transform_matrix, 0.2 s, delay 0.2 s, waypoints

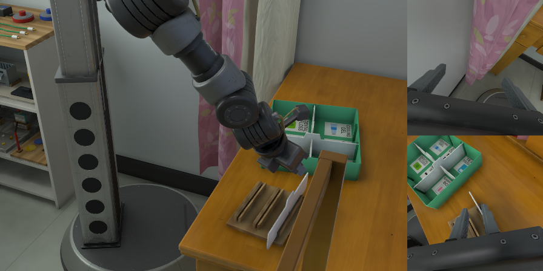R 406 -517 878, 51 39 -76, 61 -79 0, 26. L 129 363 831, 77 -4 -64, -6 -100 -2, 110. Base. Camera 149 -1378 1526, 6 84 -54, 100 -7 0
right matrix: 0.604 0.610 0.513 0.406 0.466 -0.793 0.393 -0.517 0.647 0.001 -0.763 0.878; gripper: 0.026
left matrix: 0.633 -0.063 0.771 0.129 -0.053 -0.998 -0.037 0.363 0.772 -0.017 -0.635 0.831; gripper: 0.110
base: 0.000 0.000 0.000

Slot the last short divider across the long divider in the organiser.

right matrix: 0.451 0.808 0.379 0.376 0.617 -0.589 0.522 -0.582 0.645 -0.002 -0.764 0.882
left matrix: 0.636 -0.066 0.769 0.130 -0.048 -0.998 -0.045 0.363 0.770 -0.009 -0.638 0.832
base: 0.000 0.000 0.001
